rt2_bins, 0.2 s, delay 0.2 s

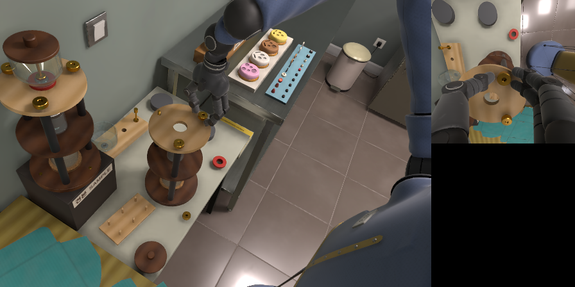R 676 -72 1096, 0 0 -100, -100 -7 0, 33, tips 0 -29 177, 15 27 178, -15 28 179. Camera 298 517 1816, 29 -56 -77, -75 -64 18

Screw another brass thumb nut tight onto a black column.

0 128 129 128 128 129 202 198 128 128 128 128 128 128 128 128 128
